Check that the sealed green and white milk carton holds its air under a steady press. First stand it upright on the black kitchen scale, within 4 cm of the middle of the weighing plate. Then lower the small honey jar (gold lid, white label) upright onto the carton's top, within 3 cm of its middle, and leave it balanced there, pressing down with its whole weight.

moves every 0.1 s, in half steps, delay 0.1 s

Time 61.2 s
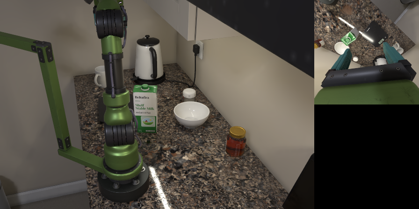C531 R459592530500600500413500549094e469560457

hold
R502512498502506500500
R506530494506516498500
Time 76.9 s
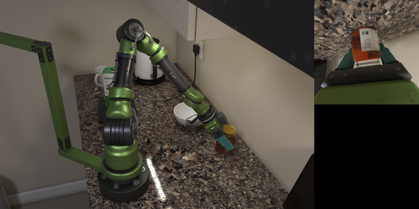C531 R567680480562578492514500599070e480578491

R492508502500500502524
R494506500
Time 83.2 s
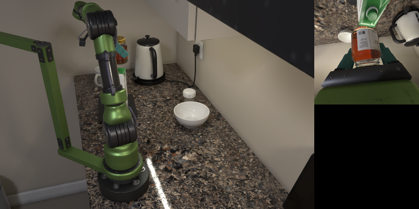C531 R463616550558578523464500593072e460564467

R476506516500498500500
R492502508
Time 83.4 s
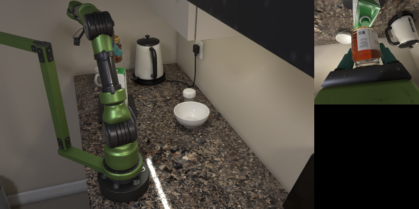C531 R459617552558578523463500593072e459565469

hold
R500498500
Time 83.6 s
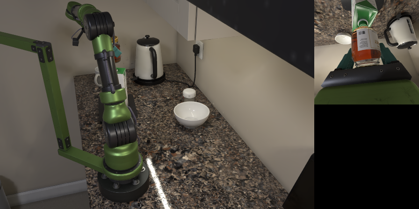C531 R459618553557579523462500593072e459565470

hold
R500500498
R500508498
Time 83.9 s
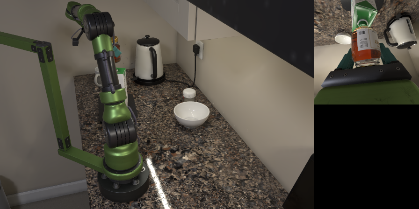C531 R459618553557579523462500593072e459565470

R500520500
R500524500
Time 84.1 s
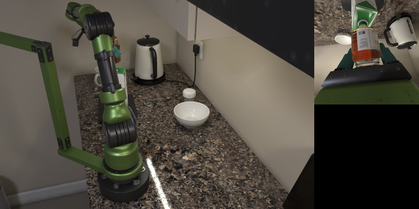C531 R459619553557578523462500593072e459565470

R498524500
R498518500
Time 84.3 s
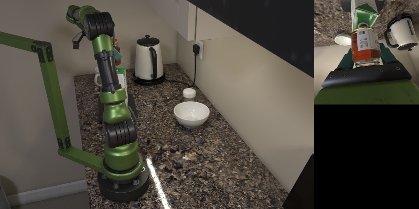C531 R459622553558578523463500593072e459566470

R500512500
R500508500
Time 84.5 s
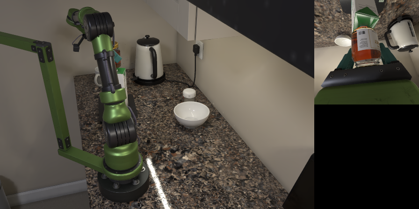C531 R459624553557578523462500593072e459566471

R500506500500500500522
R500502500
